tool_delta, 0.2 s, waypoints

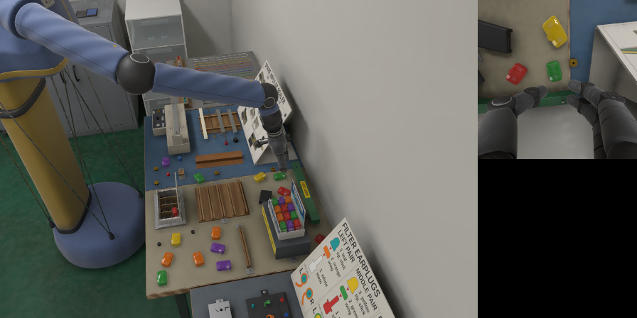R 141 1107 1197, 22 97 11, -3 -11 99, 36, tips 0 -30 177, 15 28 178, -15 29 178. Base. Camera 1188, -2 67 74, 100 3 0

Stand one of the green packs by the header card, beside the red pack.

R493503520502498499501t500501500i500500500m500499500 B500500500
